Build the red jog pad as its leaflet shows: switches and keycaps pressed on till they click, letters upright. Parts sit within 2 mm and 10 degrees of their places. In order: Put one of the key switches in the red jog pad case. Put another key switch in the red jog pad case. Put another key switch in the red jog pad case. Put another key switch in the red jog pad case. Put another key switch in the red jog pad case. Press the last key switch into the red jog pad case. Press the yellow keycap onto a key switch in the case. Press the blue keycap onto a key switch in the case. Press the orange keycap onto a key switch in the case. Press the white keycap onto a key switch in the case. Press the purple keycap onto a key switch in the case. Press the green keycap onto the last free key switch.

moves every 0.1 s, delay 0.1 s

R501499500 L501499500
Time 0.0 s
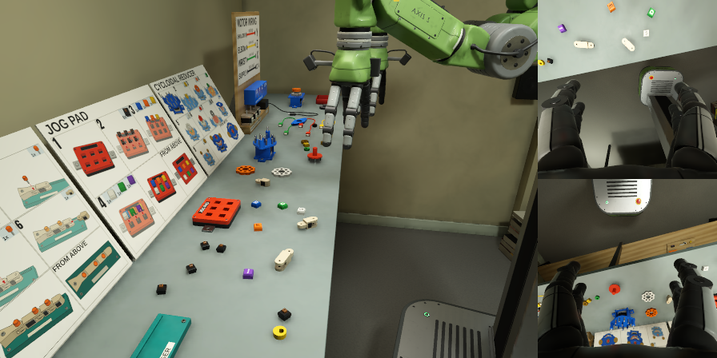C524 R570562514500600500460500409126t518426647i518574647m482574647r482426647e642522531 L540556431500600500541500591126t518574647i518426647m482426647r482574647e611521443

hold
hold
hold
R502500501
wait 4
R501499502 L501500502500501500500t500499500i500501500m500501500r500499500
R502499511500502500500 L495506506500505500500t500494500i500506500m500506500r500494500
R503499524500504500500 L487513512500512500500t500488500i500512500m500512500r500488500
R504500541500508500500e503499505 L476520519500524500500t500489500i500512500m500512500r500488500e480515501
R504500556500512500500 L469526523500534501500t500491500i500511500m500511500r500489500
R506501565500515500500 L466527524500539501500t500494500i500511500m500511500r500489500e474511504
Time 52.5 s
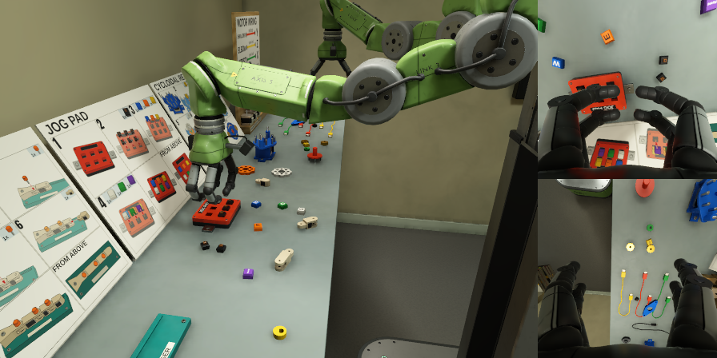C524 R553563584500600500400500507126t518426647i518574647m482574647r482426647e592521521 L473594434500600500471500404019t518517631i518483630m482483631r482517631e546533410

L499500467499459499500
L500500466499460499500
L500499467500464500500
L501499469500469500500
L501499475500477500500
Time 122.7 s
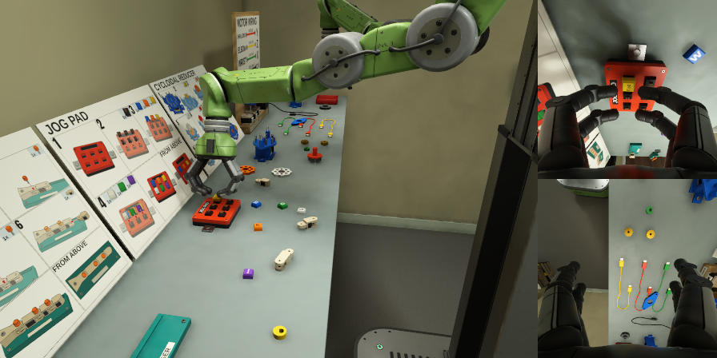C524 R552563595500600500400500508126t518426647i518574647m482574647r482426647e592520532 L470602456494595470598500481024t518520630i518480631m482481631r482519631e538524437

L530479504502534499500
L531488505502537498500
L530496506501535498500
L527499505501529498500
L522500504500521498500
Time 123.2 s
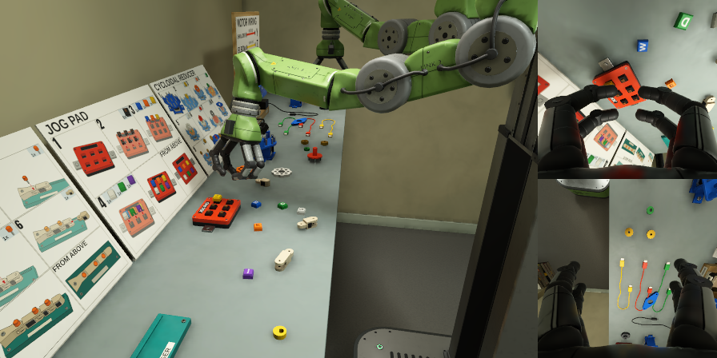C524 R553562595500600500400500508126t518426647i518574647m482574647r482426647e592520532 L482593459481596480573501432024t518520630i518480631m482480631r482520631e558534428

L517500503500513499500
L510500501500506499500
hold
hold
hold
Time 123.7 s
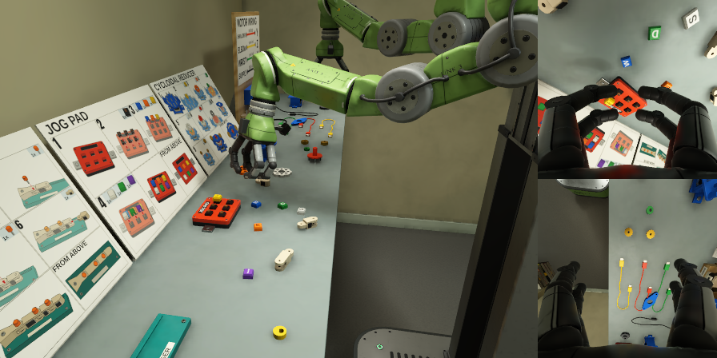C524 R552563595500600500400500508126t518426647i518574647m482574647r482426647e592520532 L490593461479597485557500418024t518520630i518480631m482480631r482520631e565537425

L501502498500494500500
L502505498500487500500
L503507498500477500500
L505509497500469500500
L505509497501464500500
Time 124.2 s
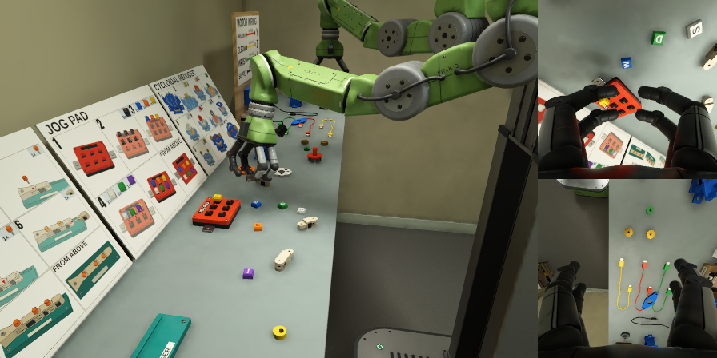C524 R553562595500600500400500508126t518426647i518574647m482574647r482426647e592520532 L490595461482597481571500429024t518520630i518480631m482480631r482520631e564536426

L506509498501462500500
L506507498500462500500
L506507498500462500500
L506507499500461500500
L507507500500461500500
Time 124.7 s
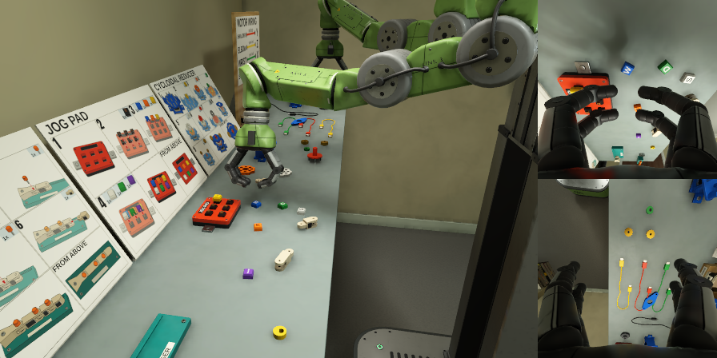C524 R552563595500600500400500508126t518426647i518574647m482574647r482426647e592520532 L493599460497597474599500488025t518520630i518480631m482480631r482520631e557531431

L507507501500462500500
L506508501500462500500
L506509502500462500500
L505510503501463501500e490497501
L504512502501469501500e493503499
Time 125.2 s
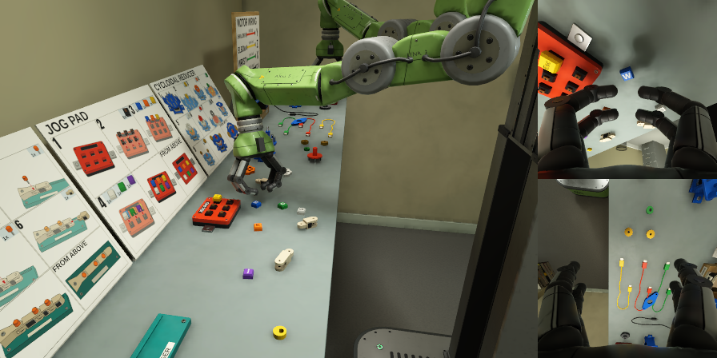C524 R552563595500600500400500508126t518426647i518574647m482574647r482426647e592520532 L496604461514596478584500554025t518520630i518480631m482480631r482520631e550525433

L504515501500477500500
L502516500500488500500
L501515500
L501510499
hold
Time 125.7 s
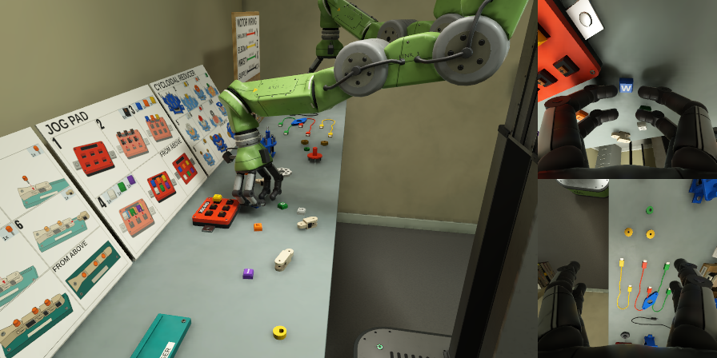C524 R552562595500600500400500508126t518426647i518574647m482574647r482426647e592521532 L498612462521596484561500579025t518520630i518480631m482480631r482520631e547527434

hold
hold
hold
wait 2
L500499498
L499499498
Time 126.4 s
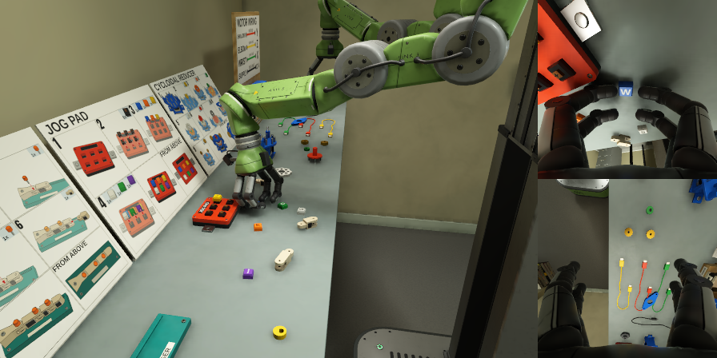C524 R552563595500600500400500508126t518426647i518574647m482574647r482426647e592521532 L498613462520597484561500579025t518520630i518480631m482480631r482520631e547527433

L499499498
hold
hold
Lt500494500i500505500m500505500r500495500
hold
Li500505500m500505500r500495500
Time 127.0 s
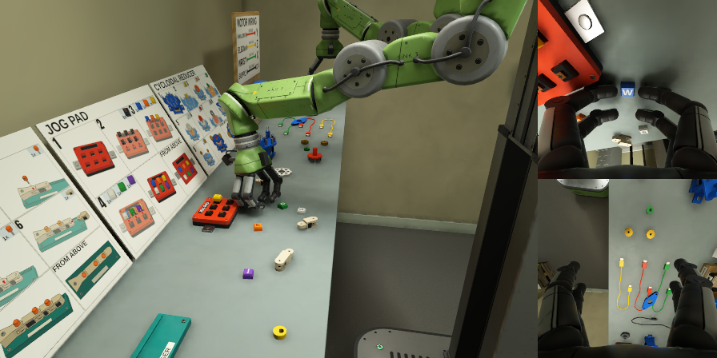C524 R552563595500600500400500508126t518426647i518574647m482574647r482426647e592521532 L497612462520597484561500579023t518519630i518480631m482481631r482519631e547527433

Lt500497500i500505500m500505500r500495500
Li500505500m500505500r500495500
Lt500502500i500500499m500505500r500495500
Li500499499m500505500r500495500
Lm500505500r500495500
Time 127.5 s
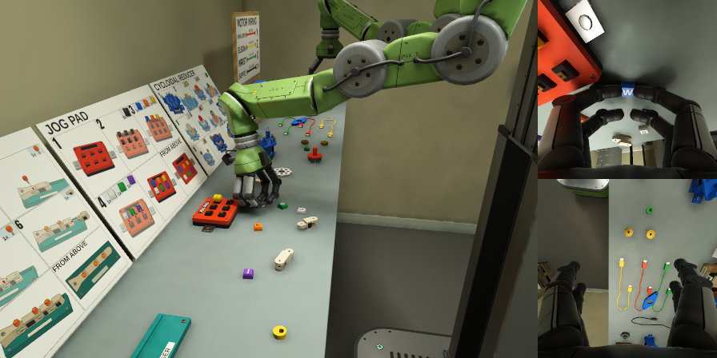C524 R552563595500600500400500508126t518426647i518574647m482574647r482426647e592521532 L497612462520597484561500579013t518515631i518486631m482489631r482511631e547527433

Lm500505500r500495500
Lt500498500i500502500m500502499r500498499
Lt500494498i500507497m500506496r500494496
Lt500494500i500504500m500503499r500497499
Lt500498499i500501499m500502499r500498499
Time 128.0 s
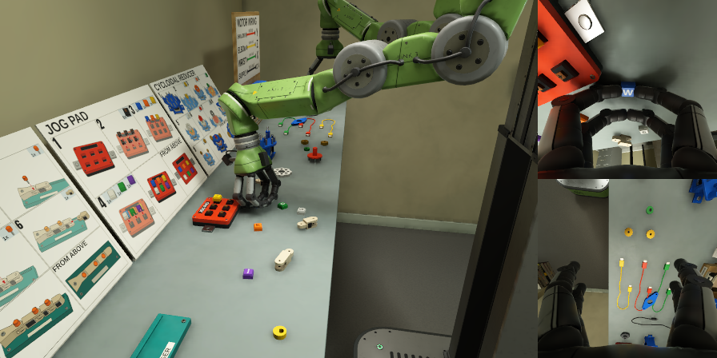C524 R552563595500600500400500508126t518426647i518574647m482574647r482426647e592521532 L497612462520597484561500579012t518514631i518486630m482494630r482506630e547527433

Lt500496498i500506497m500506497r500493497
Lt500493495i500512493m500511493r500489493
Li500513493m500512492r500488492
Lt501491495m500513492r500487492
Li500514493
hold
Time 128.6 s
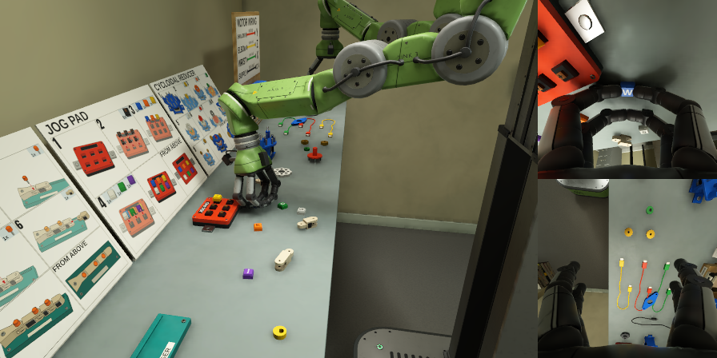C524 R552563595500600500400500508126t518426647i518574647m482574647r482426647e592521532 L497612462520597484561500579012t518514631i518485630m482494630r482506630e547527433

hold
Re499499501 L501490499e502503498
L499479498500498500500e502498497
L490466492500493500500e496489495
Re500500500 L480460484500486500500e486481493
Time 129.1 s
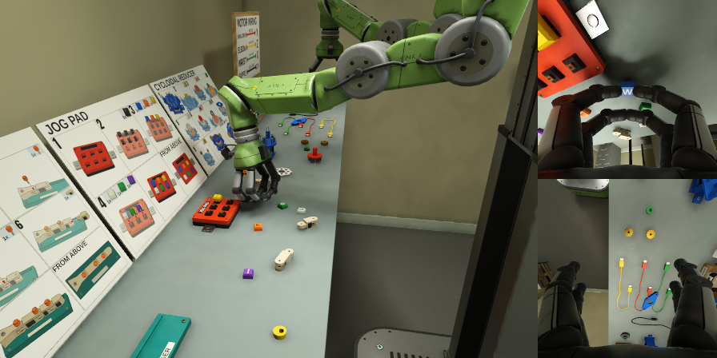C524 R552562595500600500400500508126t518426647i518574647m482574647r482426647e592520532 L497607462520597485560500580012t519514631i518486631m482494630r482505630e548528433

L467470475500479500500e474484491
Re499501501 L458485470500475499500e464487490
L457497470500477499500
L462500474500482500500
L474502481500488501500
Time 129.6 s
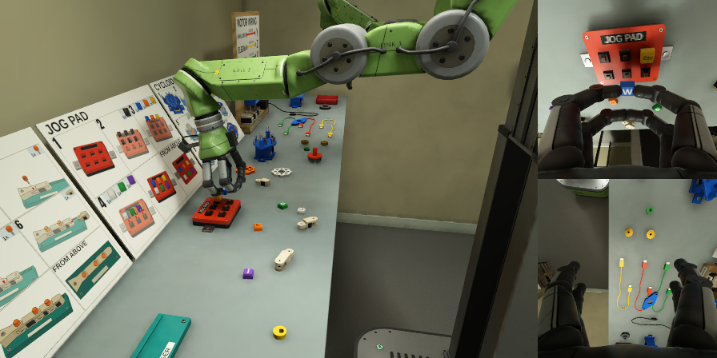C524 R552563595500600500400500508126t518426647i518574647m482574647r482426647e592520532 L478597449526596493527500596012t519514631i518486631m482494630r482505630e535520428

L485501487500493501500
L494500494
hold
L501500499
hold
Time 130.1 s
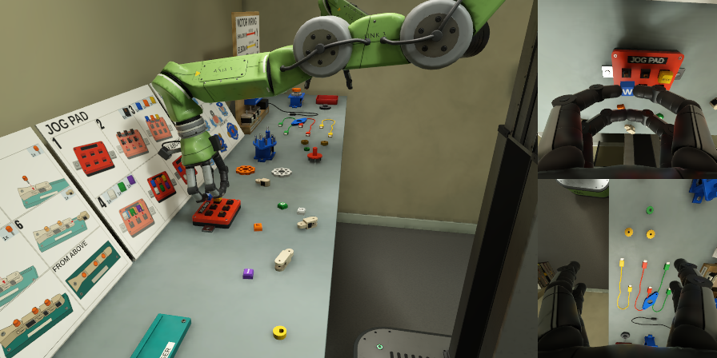C524 R553562595500600500400500508126t518426647i518574647m482574647r482426647e592520532 L472598445526596495518500598012t519514631i518486631m482494630r482505630e527517426

hold
Lt499491495i501514492
hold
Li501514492
Li501514492
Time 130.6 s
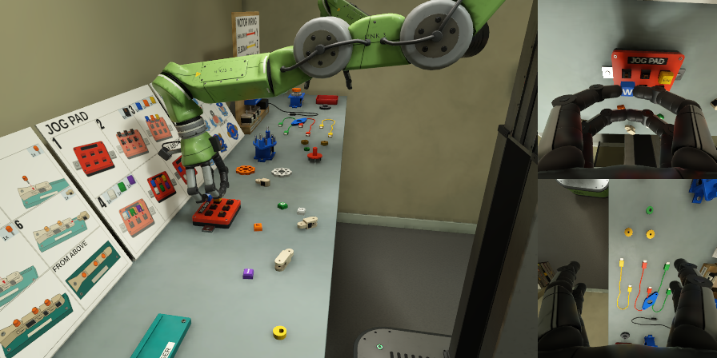C524 R552563595500600500400500508126t518426647i518574647m482574647r482426647e592520532 L472598445526596495518500598012t518514631i518486631m482494630r482505630e528517426

Li501514492
Li501514492
L501502498i501514492
L501505498i501514492
L501508498i501514492
L501509498i501514492
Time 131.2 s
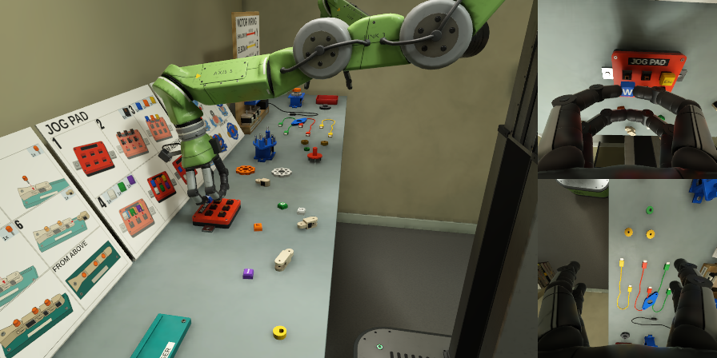C524 R552563595500600500400500508126t518426647i518574647m482574647r482426647e592520532 L472599445526597495518500598012t518514631i518486631m482494630r482505630e527517426

L501509498i501514492
L501507499i501514492
L502505499i501514492
L501503499i501514492
Li501514492
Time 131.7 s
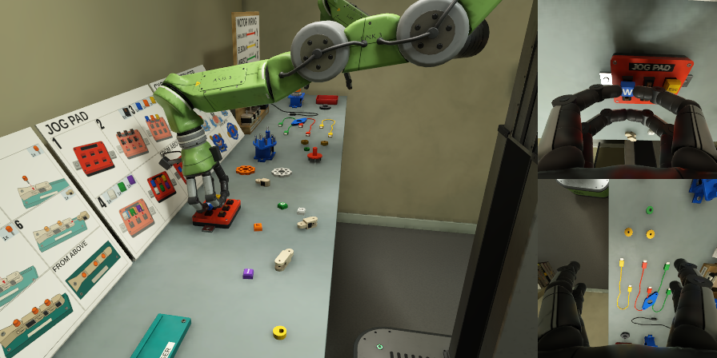C524 R552563595500600500400500508126t518426647i518574647m482574647r482426647e592520532 L472604445526596495518500598012t518514631i518486631m482494630r482505630e526519426

Li501514492
Li501514492
Li501514492
L502499499i501514492
Li501514492
Li501514492
Li501514492
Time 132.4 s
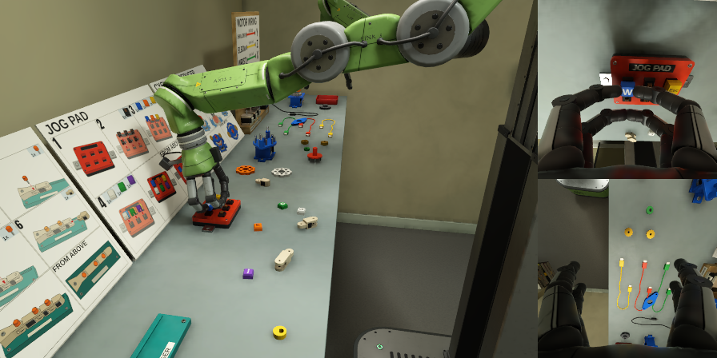C524 R552563595500600500400500508126t518426647i518574647m482574647r482426647e592520532 L472604445526597495518500598012t518514631i518486631m482494630r482505630e526519426

Li501514492
Li501514492
Li501514491
Li501514491
L502499499i501514492
Li501514492
Li501514492
Li501514492
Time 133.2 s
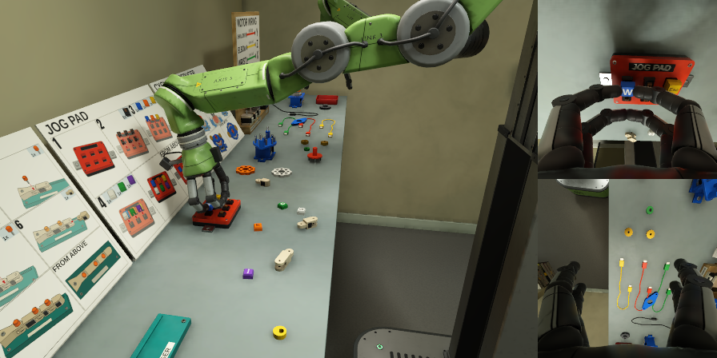C524 R552563595500600500400500508126t518426647i518574647m482574647r482426647e592520532 L472604445526597495518500598012t518514631i518486631m482494630r482505630e527519426

L501500498i501514492
L501501498i501514492
L501502499i501514492
L501503499i501514492
L501502499i501514492
L501502498i501514492
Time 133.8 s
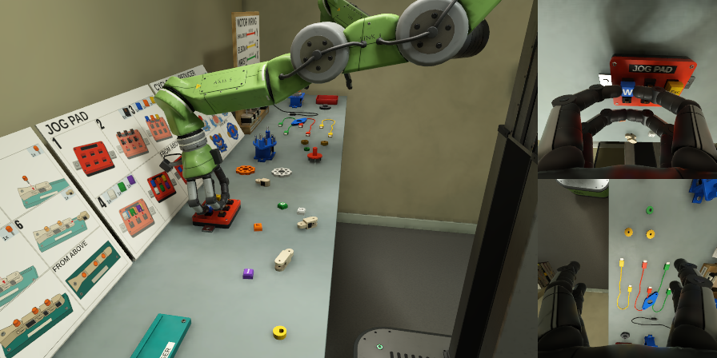C524 R552563595500600500400500508126t518426647i518574647m482574647r482426647e592520532 L472605444526597495518500598012t518514631i518486631m482494630r482505630e526519426

L502502499i501514492
Li501514492
L502501499i501514492
Li501514492
Li501514492
Li501514492
Li501514492
Li501514492
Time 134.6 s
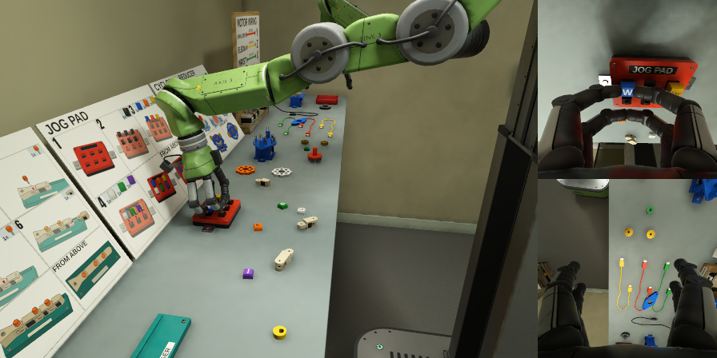C524 R553563595500600500400500508126t518426647i518574647m482574647r482426647e592520532 L472605444525597495518500598012t518514631i518486631m482494630r482505630e526519426

Li501514492
L502502498i501514492
L502504498i501514492
L502506498i501514492
L502507498i501514492
L502507499i501514493
Li501514493
Li501514493
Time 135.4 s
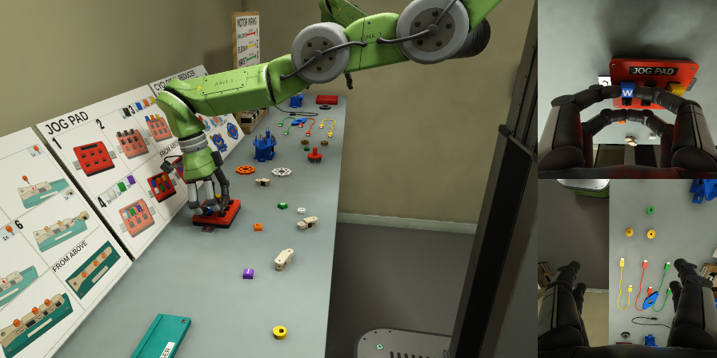C524 R553562595500600500400500508126t518426647i518574647m482574647r482426647e592520532 L472606444525597495518500598012t518514630i518485630m482494630r482505630e526520426

Lt500492496i501514493
Li501514493
Li501514494
Li501514494
L502503498i501514494
L502500498i501514494
L502498498t500496498i501507497m500507496r500493496
Lt500500499i500500499m500501500r500499500
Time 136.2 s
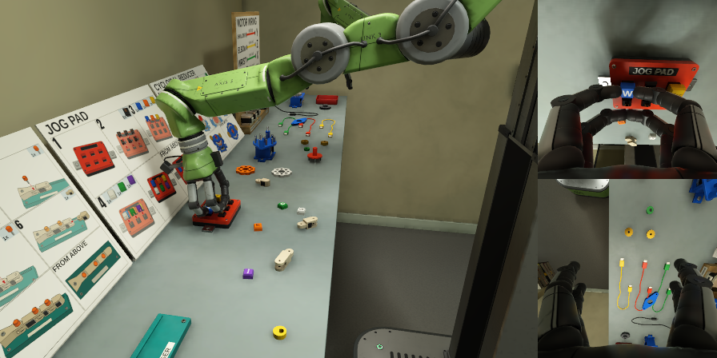C524 R553563595500600500400500508126t518426647i518574647m482574647r482426647e592520532 L472606444525597495518500598012t518514630i518486630m482494630r482505630e526520426

Lt500501499i500499499m500499500r500501500
Lt500502500i500498500m500498500r500502500
Lt500502500i500497500m500498499r500502499
Lt500503500i500497500m500497499r500503499
L501499499t500505500i500496500m500491500r500509500
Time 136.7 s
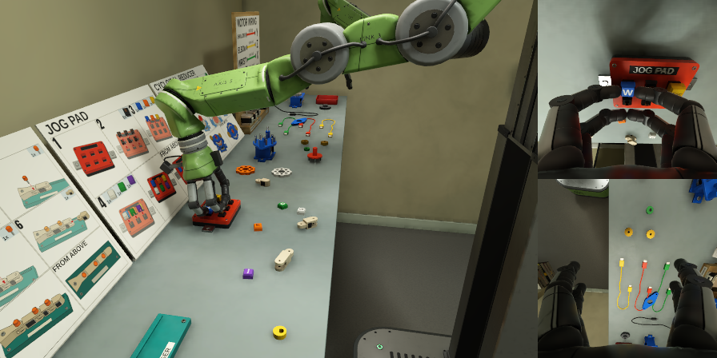C524 R553562595500600500400500508126t518426647i518574647m482574647r482426647e592520532 L472606444526597495518500598016t518516630i518484630m482492630r482507631e526520426

Lt501503501i500498501m500491501r500510501
Lt501500501i500500501
Lr500504500
hold
Lm500499500
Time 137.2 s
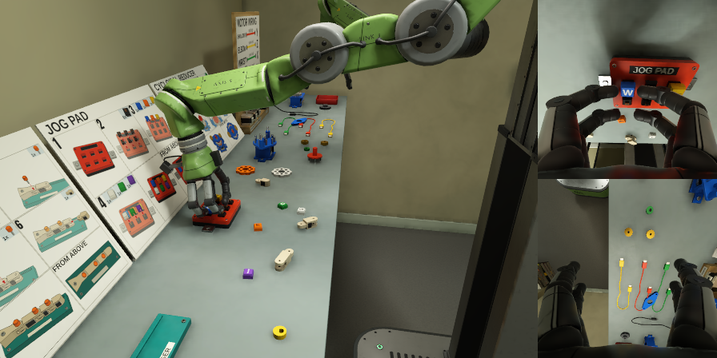C524 R552562595500600500400500508126t518426647i518574647m482574647r482426647e592520532 L472606444526597495518500598021t519518631i518482630m482483631r482518631e526519426

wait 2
L501488499t500502500i500498500m500498500r500502500e504503499
L502477498500503500500e507502498
L507474495500516500500
L513478491500530500500
L516485489500539500500
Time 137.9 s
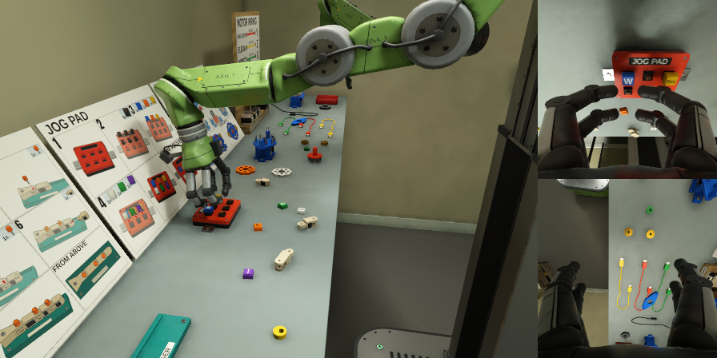C524 R552562595500600500400500508126t518426647i518574647m482574647r482426647e592520532 L473599444525597493527500596024t519520631i518480630m482481631r482519631e530521425

L515491489500541500500
L514495490499542499500
Re499499501 L512497490499542499500e524521498
L511498491499541499500
L511498491499541499500
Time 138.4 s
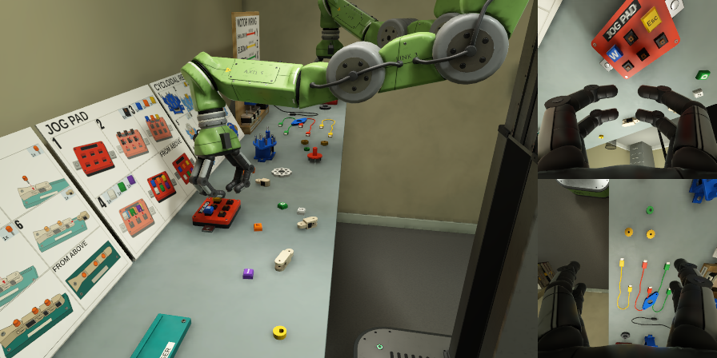C524 R553563595500600500400500508126t518426647i518574647m482574647r482426647e592520532 L479594439513597479584500555024t519520631i518480630m482480631r482520631e543529425

L510497493500541500500
L511499494500541500500
L510499494500541500500
L510499495499541500500
L511499496499541500500
